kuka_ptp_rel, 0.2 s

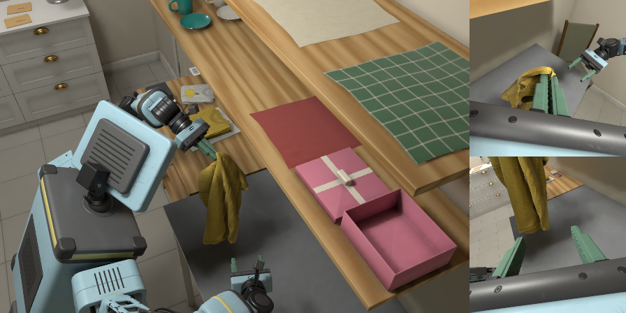R joints 19 133 -10 112 -147 -54 -117, 473 -286 275, 29 88 -37, 95 -32 0, 70. L joints 138 33 -65 106 93 -57 24, 495 -15 466, 44 -80 -41, -88 -48 1, 3. Torso joints 363. Base. Camera 157 -948 1449, 28 65 -71, 91 -42 -2

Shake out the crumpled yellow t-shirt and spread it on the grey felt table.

R: PTP_REL {A1 -0.30, A2 0.04, A3 0.24, A4 -0.12, A5 0.06, A6 0.06, A7 0.02}
L: PTP_REL {A1 3.31, A2 -2.74, A3 2.33, A4 -6.58, A5 3.75, A6 -3.88, A7 -2.92}
